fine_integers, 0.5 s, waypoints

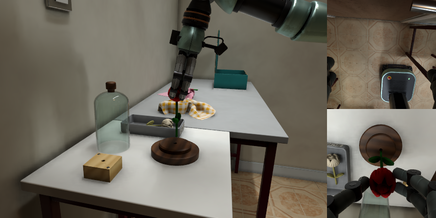R 487 -302 967, 20 4 -98, -17 99 0, 32, tips 0 -25 145, 12 24 146, -12 25 147. L 656 237 1044, 0 0 -100, 0 -100 0, 126, tips 0 75 145, 12 -74 147, -12 -74 147. Camera 394 243 1073, 22 -94 -27, -97 -23 2
48661,-30167,96671,-2516,29218,314,3162,0,-2456,14489,1151,2356,14624,-1152,2475,14673,65587,23667,104413,-31401,-10,27,12610,0,7516,14544,1152,-7410,14652,-1151,-7410,14652

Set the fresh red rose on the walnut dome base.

48710,-30218,95798,-2470,29234,297,1717,0,-1984,14359,1152,2090,14649,-1152,2108,14589,65667,23812,104332,-31407,-8,15,12610,0,7516,14543,1152,-7410,14652,-1152,-7410,14652
